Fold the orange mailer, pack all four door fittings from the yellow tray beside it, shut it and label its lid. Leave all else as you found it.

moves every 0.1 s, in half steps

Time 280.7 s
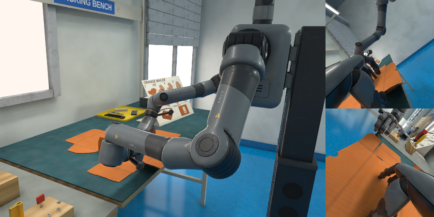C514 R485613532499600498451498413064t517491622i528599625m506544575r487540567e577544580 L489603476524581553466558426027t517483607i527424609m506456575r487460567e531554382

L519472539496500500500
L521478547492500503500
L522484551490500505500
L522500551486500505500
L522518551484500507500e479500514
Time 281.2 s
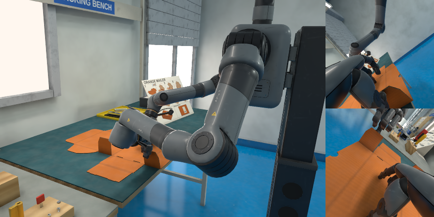C514 R485613532499600498451498413064t517491622i528599625m506544575r487540567e577544580 L494599487521586545464550421027t517483609i527424609m506456575r487460567e529554383

L524530552481500509500t500499499
L524540552481500509500
L522546549486498507500
L517548541492498505500
L512542529494500502500
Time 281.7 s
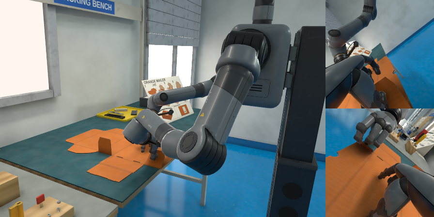C514 R485613532499600498451498413064t517491622i528599625m506544575r487540567e577544580 L501609500515593533461536415026t517483608i527424609m506456575r487460567e525557390

L505532518496500502500
L501518510t500501500
L498498500
L491470485504500498500
L482452471506500498500
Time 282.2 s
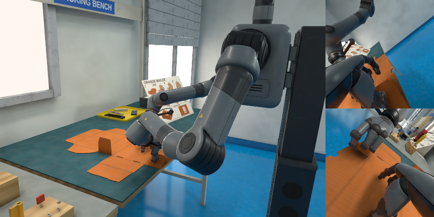C514 R485613532499600498451498413064t517491622i528599625m506544575r487540567e577544580 L501610500515594532461535415027t517483608i527424609m506456575r487460567e524557391

L477454464502500498500
L477466460496500500500
L477478460492500503500
L479482465490502503500
L482468473486500505500
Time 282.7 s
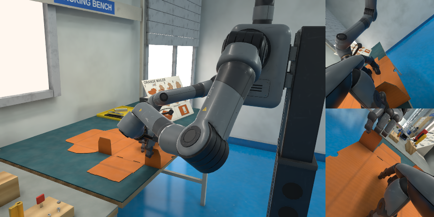C514 R485613532499600498451498413064t517491622i528599625m506544575r487540567e577544580 L496601489513595529460532414027t517483608i527424609m506456575r487460567e523550383

R505512508 L479452484482500507500
R505488508 L466450502477500510500
R504468506 L463460515477500510500
R500472502t500498500i500501500 L477478512
Rt500496500i501511498 L494492502496500502500
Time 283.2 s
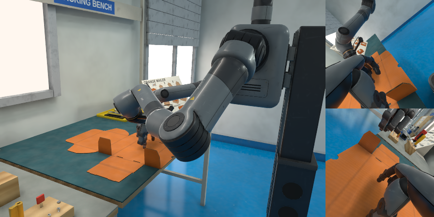C514 R485609533500600500451500413056t517494623i527589627m506544575r487540567e578542582 L488590488506599513459514410027t517483608i527424609m506456575r487460567e514545384

R502498498i501513498
Ri501509498
hold
L500502502
R500502502 L502502502
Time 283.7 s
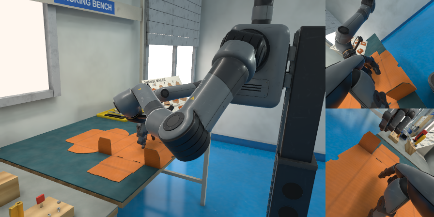C514 R486608533500600500451500413067t517490623i529603625m506544575r487540567e578542582 L488590488506599512459513410027t517483608i527424609m506456575r487460567e514545384

hold
R500500500
L502500500
hold
R500500502t500504501i500498500 L500500502t500501500i500499500
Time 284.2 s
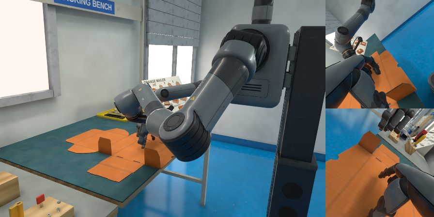C514 R485608533500600500451500413067t517490623i529603624m506544575r487540567e578542582 L488590488506599512459514410027t517483608i527424609m506456575r487460567e514545384

R499472510500502500500t500510501i499491501 L489496517496502500500t500507506i501494506
R494432523500504500500t500513499i499487499 L477490536492502503500t500511513i501488514
R486440551498510502500t500512496i499488496 L469486548490500505500t500514514i501486514
R478478582498518502500t500511490i499489490 L468488552488500507500t500517509i501485508
R473506600498522500500t500512485i499488485 L470492552488500505500t500514503i501489503
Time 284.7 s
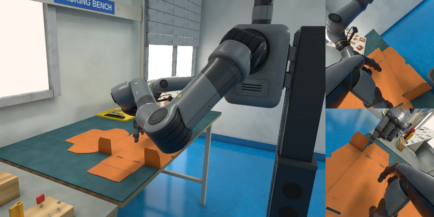C514 R482598547499600499443499418037t517510617i527582618m506544575r487540567e580538586 L481588499502600504458505409058t517504624i528403625m506456575r487460567e505545395

R471514602496522500500t500508492i500494495 L472498552492500505500
R471516600496522502500t500506499i500495499m500500498r500500498 L479512546494500504500t500505499i500496499
R471516600498522504500t500500498i500499497m500500499r500500499 L489524539
R471516600500524504500t500501500i500499499 L496530534
R473516600500524502500t501509498i500492498m500500498r500500498 L500534532
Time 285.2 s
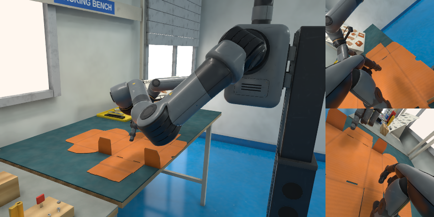C514 R474603575497600497426495432027t517516610i527576612m506544574r487540566e578537586 L477593510501600500458500409066t517511623i528401626m506456575r487460567e500547408

R481512570498516502500t500500498i500500498m500500501r500500501 L500536532
R492504529t500500499i500500499m500500501r500500501 L500538530
R500500504502500500500t499496498i500504499r500500502 L499526520
hold
Ri500501499 L502500500
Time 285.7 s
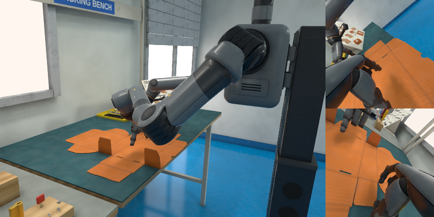C514 R472604582496600497423495436026t517517608i527576609m506544575r487540567e575536585 L477600516500600500458500409066t517511623i528401626m506456575r487460567e500549414

hold
hold
hold
hold
L500498498
hold
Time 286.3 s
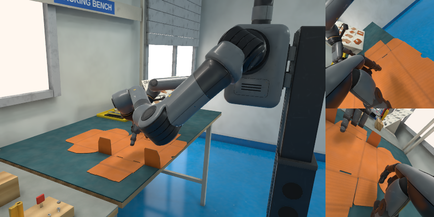C514 R472604581496600497423495436026t517517608i527576609m506544575r487540567e575536585 L477599516500600500458500409066t517511623i528401626m506456575r487460567e500549414

hold
R502526506496500504500 L500540502
R505550512493500509500 L500578504
R505550508 L500568504498498500500
R500534502 L500540502
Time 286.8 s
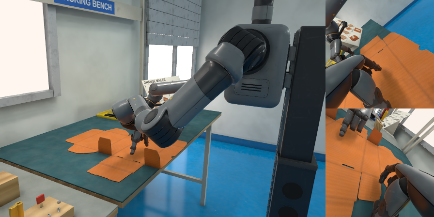C514 R473611583493600493424490436026t517517608i527576609m506544575r487540567e575540582 L477610516501600500458500409066t517511623i528401626m506456575r487460567e502551417

R498526496 L500528498
R498524494500500502500 L502526498
R500516494 L502518498
Li500495498
hold
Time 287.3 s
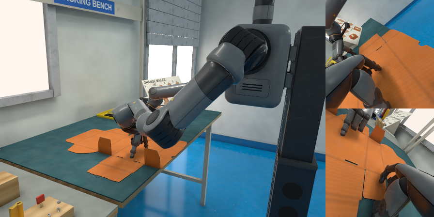C514 R473617582491599493424489436026t517517607i527576609m506544575r487540567e573542580 L477614516500600501459501409067t517512622i528401626m506456575r487460567e503552418

Li501494498
Lt501498501i501493498
R496502496e498494504 Li501493498
R493502492t501499501 Li501493498
R491504489 L502516500498502500500
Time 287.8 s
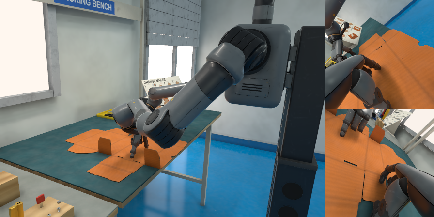C514 R472617581492599494424489436027t517516608i527576609m506544575r487540567e572541581 L477614516500600500459500409067t517511623i529398625m506456575r487460567e503552418

R491504489 Li500493498
R493504488t501501500
R493506490 L502516498
Lt500498501
Rt501503499
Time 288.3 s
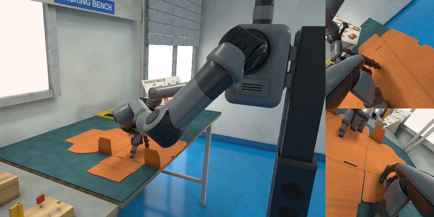C514 R472617580492599494424490436028t517515608i527576609m506544575r487540567e572541580 L477614516499600500458500409070t517512622i529395624m506456575r487460567e503552418

R495504492t502503499 Lt499497501
R496498494489500511500
R498490498481500519500t502503499 Li500497499
R500486498478500524500t502504499 Lt499496501
R498486498478502526500 Li500499500
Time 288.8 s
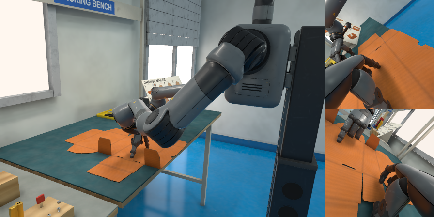C514 R472615580481597484426475438028t516516608i527576609m506544575r487540567e575543580 L477614516499600500458499409071t517512622i529394623m506456575r487460567e503552418

R498488496478502526500 Li500499500
R500490498480500526500t502504499 Lt500496501i500501500
R500488498478500526500 Lt500496501i500502500
R498488498480500524500t502503499 Li500502501
R498486496483500517500 L502514498t500495502i500503501
